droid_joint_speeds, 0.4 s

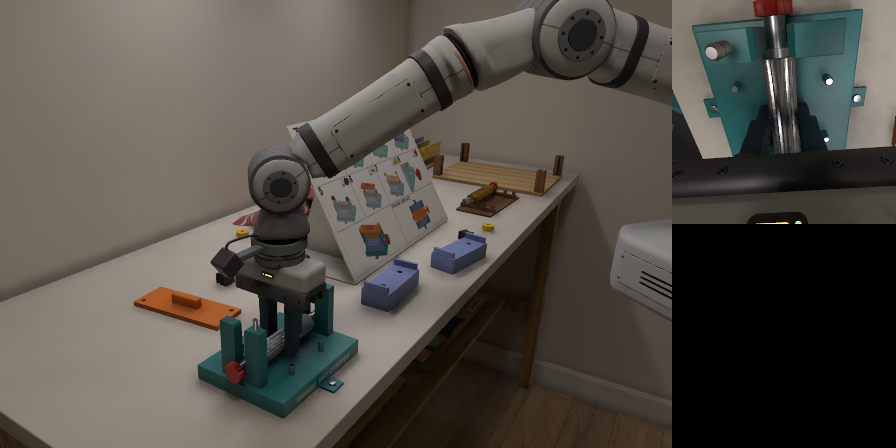R joints -79 69 54 0 57 -48, 195 706 38, 1 0 -100, 80 60 0, 25. Torso joints 547. Base. Camera -431 866 437, 88 -33 -34, -34 -94 2

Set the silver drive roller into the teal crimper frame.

[0.00, 0.02, -0.03, 0.01, 0.02, -0.02, 0.63, 0.000, 0.000, 0.000, 0.000]
